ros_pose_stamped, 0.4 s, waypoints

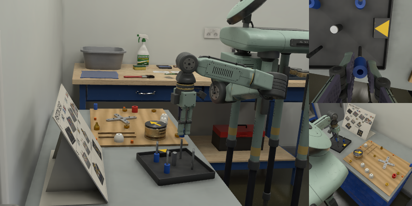R 521 367 979, 0 0 -100, 20 -98 0, 18. Base. Camera 874 1636 1415, -18 -95 -25, -98 18 5
pose: {position: {x: 0.5205, y: 0.3668, z: 0.9794}, orientation: {x: -0.995, y: -0.100, z: 0.002, w: 0.000}}
gripper: {position: 0.0176}
base: {forward: 0.0000, left: 0.0000, turn_left: 0.000}

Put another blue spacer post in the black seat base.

pose: {position: {x: 0.5200, y: 0.3677, z: 0.9636}, orientation: {x: -0.995, y: -0.100, z: 0.000, w: 0.000}}
gripper: {position: 0.0097}
base: {forward: 0.0002, left: 0.0002, turn_left: 0.000}
